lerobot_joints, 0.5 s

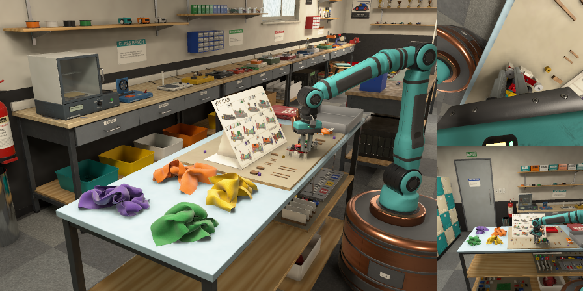R joints -10 -2 112 0 69 94, 610 100 60, 0 0 -100, 99 10 0, 18. Base. Camera 1181 1577 618, -12 -93 -33, -99 13 0
{"j1.pos": -10.3, "j2.pos": -1.8, "j3.pos": 112.4, "j4.pos": 0.0, "j5.pos": 69.3, "j6.pos": 94.4, "grip.pos": 16, "forward.pos": 0.0, "left.pos": 0.0, "turn_left.pos": 0.0}

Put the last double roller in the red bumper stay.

{"j1.pos": -10.3, "j2.pos": -1.6, "j3.pos": 113.1, "j4.pos": 0.0, "j5.pos": 68.4, "j6.pos": 94.4, "grip.pos": 0, "forward.pos": 0.0, "left.pos": 0.0, "turn_left.pos": 0.0}
